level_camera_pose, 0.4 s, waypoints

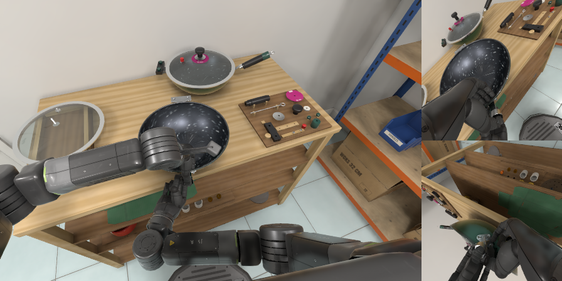R -86 560 311, 14 -40 90, 12 91 39, 5, tips 18 33 106, 18 61 108, 6 43 74, -9 40 66, -21 39 60. L -61 541 297, 11 97 -21, 0 -22 -98, 43, tips 15 -17 124, 21 -77 125, 4 -72 125, -12 -72 122, -27 -71 109. Base. Head -10 52. Camera 631, 0 79 61, 100 0 0
R479640328514460590512591539005t500500500i500500500m500500500r500500500l500500500 L485635324511597479500478402043t500500500i500500500m500500500r500500500l500500500 B500500500 E500500

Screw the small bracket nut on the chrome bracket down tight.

R478640328514460590512591539005 L485635324511597478500478402028t500488498i500505500m500503500r500502500 B500499500 E499499
